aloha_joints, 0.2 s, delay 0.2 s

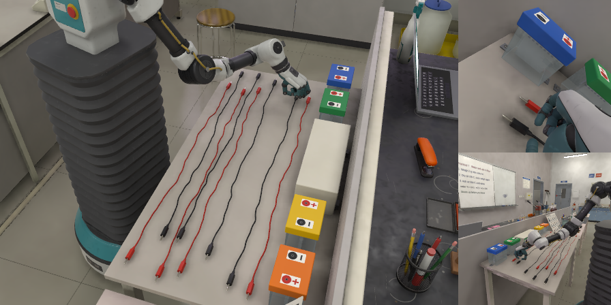R joints 15 24 68 -12 -69 72, 451 -522 17, 0 0 -100, 31 -95 0, 10, tips 17 29 106, 18 65 108, 6 44 74, -10 40 66, -22 39 60. Torso joints 412. Base. Camera -849 -1136 1019, 60 43 -67, 58 -81 0
[0.256, 0.419, 1.184, -0.206, -1.208, 1.251, 0.11, 0.017, 0.029, 0.106, 0.018, 0.065, 0.108, 0.006, 0.044, 0.074, -0.010, 0.040, 0.066, -0.022, 0.039, 0.060, 0.412, 0.000, 0.000, 0.000]

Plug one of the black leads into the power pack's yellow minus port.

[0.257, 0.420, 1.177, -0.207, -1.205, 1.251, 0.10, 0.017, 0.029, 0.106, 0.017, 0.065, 0.107, 0.006, 0.044, 0.075, -0.010, 0.040, 0.067, -0.021, 0.040, 0.060, 0.412, 0.000, 0.000, 0.000]
